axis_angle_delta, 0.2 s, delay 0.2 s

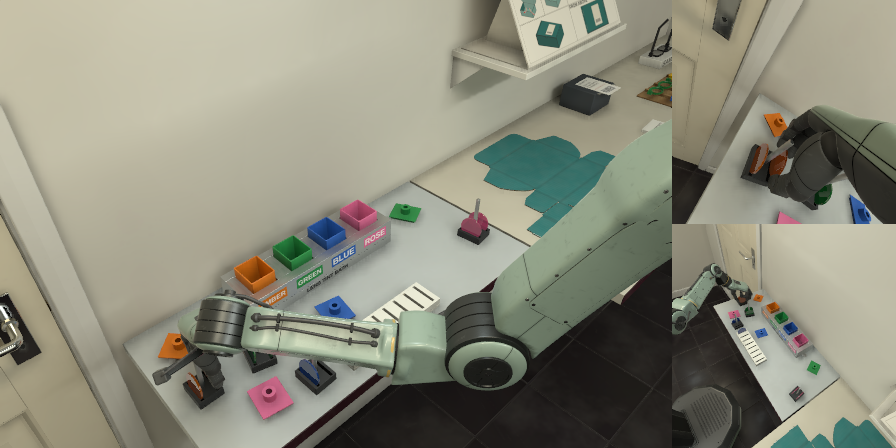R 638 314 56, 3 -3 -100, 97 -26 4, 41, tips 19 25 149, 31 89 150, 8 81 149, -13 52 68. Base. Camera 34 570 843, 57 -54 -62, -71 -70 -4

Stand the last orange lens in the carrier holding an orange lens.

position: 0.0 -0.1 -0.7; rotation: 0.99 0.04 -0.10 1.6; gripper: 2.6; thumb: 0.3 0.9 -0.1; index: -0.1 -0.8 -0.1; middle: 0.0 0.0 0.0; ring: 0.0 0.0 0.0
base: 0.0 0.0 0.0
